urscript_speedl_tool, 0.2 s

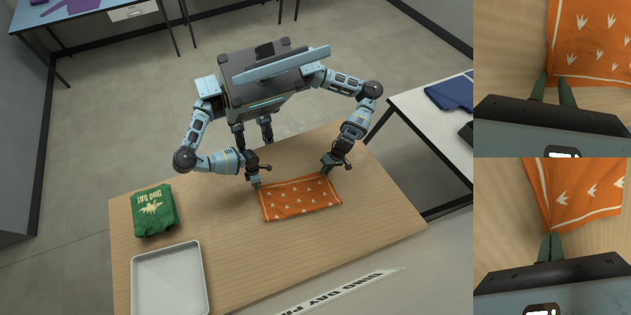R 26 1105 432, 13 93 -34, 19 -36 -91, 2. L 399 1107 509, -24 94 -26, -94 -29 -17, 25. Base. Camera 1131, -6 87 49, 100 7 0

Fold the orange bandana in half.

speedl(in_tool([0.004, -0.020, -0.009, 0.40, -0.03, 0.01]), a=5) # right
rq_move(197) # right
speedl(in_tool([0.003, -0.032, -0.009, 0.28, -0.21, 0.00]), a=5) # left
rq_move(192) # left
set_base([0.000, 0.000, 0.00])
